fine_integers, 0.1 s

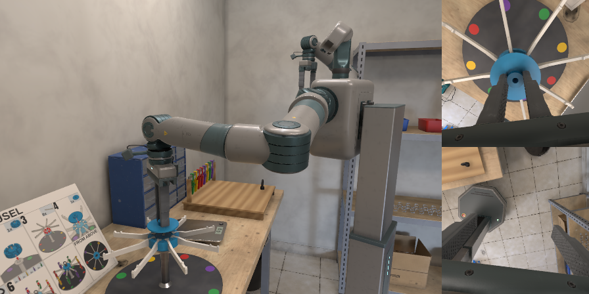R 337 -352 548, 0 0 -100, 0 -100 0, 128. L 281 718 210, 0 0 -100, 91 -41 0, 26. Base. Camera -336 1221 571, 62 -76 -19, -78 -63 0
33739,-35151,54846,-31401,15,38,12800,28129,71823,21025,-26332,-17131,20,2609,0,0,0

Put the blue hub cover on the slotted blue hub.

33736,-35160,54845,-31399,15,36,12800,28064,71814,20805,-26326,-17124,13,30,-6,8,2
